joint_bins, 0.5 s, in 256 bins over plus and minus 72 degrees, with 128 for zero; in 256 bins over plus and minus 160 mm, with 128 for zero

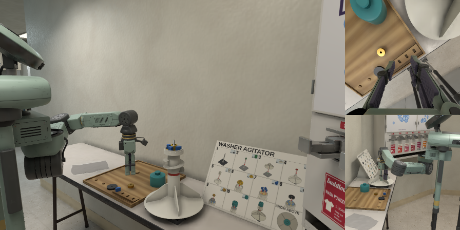R joints -67 99 75 129 73 96 -32, 583 9 885, 0 0 -100, -53 -85 0, 36. Torso joints 598. Base. Camera 7 -867 1305, 69 71 -16, 72 -70 0

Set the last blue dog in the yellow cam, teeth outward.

113 114 137 138 144 129 204 77 128 128 128 128
